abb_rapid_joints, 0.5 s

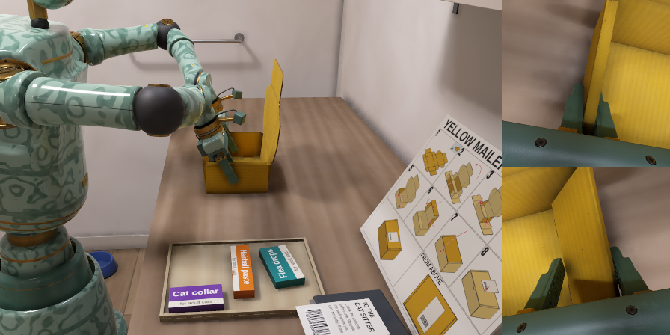R joints 103 23 -103 107 88 -92 120, 538 -63 45, 42 -1 -91, -5 -100 -2, 55. L joints 110 36 -115 112 80 -75 105, 554 149 34, 46 -2 -89, -5 -100 -1, 9. Torso joints 241. Base. Camera 473 -1164 542, 9 91 -40, 100 -10 1
T_ROB_R: MoveAbsJ [102.8,23.3,-103.0,107.2,88.3,-91.6,120.4], vmax, fine, tool0;
T_ROB_R: g_MoveTo 54.6;
T_ROB_L: MoveAbsJ [109.9,36.0,-114.9,112.2,79.9,-75.1,105.1], vmax, fine, tool0;
T_ROB_L: g_MoveTo 8.9;
Set_torso [241.5];
Set_base [0.0,0.0,0.0];

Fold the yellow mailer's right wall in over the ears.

T_ROB_R: MoveAbsJ [101.6,24.7,-104.9,108.3,85.1,-92.2,121.0], vmax, fine, tool0;
T_ROB_R: g_MoveTo 18.4;
T_ROB_L: MoveAbsJ [109.3,35.5,-115.0,111.3,80.4,-74.6,104.1], vmax, fine, tool0;
T_ROB_L: g_MoveTo 4.4;
Set_base [0.1,0.0,0.0];
